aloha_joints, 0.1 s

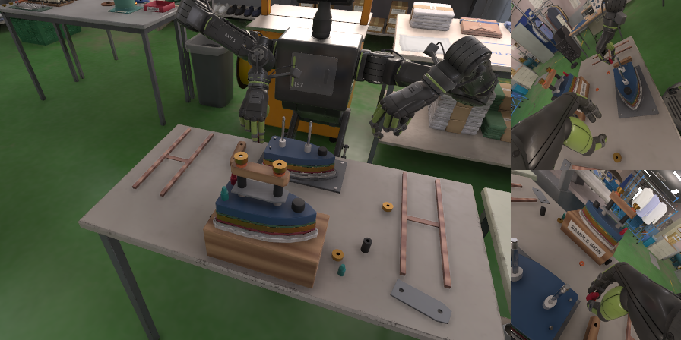R joints 131 32 -117 117 80 -61 80, 467 -72 124, 3 1 -100, 99 15 3, 7, tips 14 33 124, 24 56 126, 6 54 125, -10 43 56, -22 41 51. L joints 103 57 -69 83 117 -92 -30, 472 268 222, -5 -2 -100, -40 92 0, 29, tips 15 -25 124, 24 -69 125, 6 -69 125, -10 -41 66, -22 -39 59. Torso joints 234. Base. Camera 1228 191 667, -72 -26 -64, -34 94 0
[1.796, 0.988, -1.212, 1.447, 2.049, -1.608, -0.516, 0.31, 0.015, -0.025, 0.124, 0.024, -0.069, 0.125, 0.006, -0.069, 0.125, -0.010, -0.041, 0.066, -0.022, -0.039, 0.059, 2.286, 0.555, -2.037, 2.041, 1.396, -1.059, 1.400, 0.08, 0.014, 0.033, 0.124, 0.024, 0.056, 0.126, 0.006, 0.054, 0.125, -0.010, 0.043, 0.056, -0.022, 0.041, 0.051, 0.234, 0.000, 0.000, 0.000]

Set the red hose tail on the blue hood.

[1.796, 0.989, -1.212, 1.447, 2.049, -1.608, -0.516, 0.31, 0.015, -0.024, 0.124, 0.024, -0.070, 0.125, 0.006, -0.070, 0.125, -0.010, -0.041, 0.066, -0.022, -0.039, 0.059, 2.363, 0.468, -2.000, 2.115, 1.457, -1.194, 1.657, 0.00, 0.016, 0.046, 0.120, 0.022, 0.048, 0.123, 0.006, 0.049, 0.122, -0.010, 0.043, 0.056, -0.021, 0.041, 0.051, 0.234, 0.000, 0.000, 0.000]
